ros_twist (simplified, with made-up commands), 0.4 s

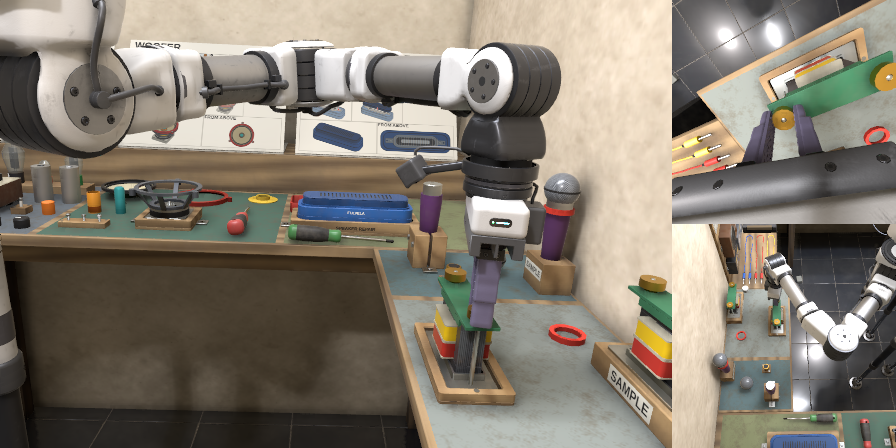R 628 -143 97, 0 0 -100, 49 87 0, 23. Base. Camera 316 -563 329, 32 90 -29, 94 -32 5

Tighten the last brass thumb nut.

twist: {linear: {x: 0.000, y: 0.000, z: -0.001}, angular: {x: 0.00, y: 0.00, z: -1.34}}
gripper: {position: 0.033}
cmd_vel: {linear: {x: 0.000, y: 0.000}, angular: {z: 0.000}}
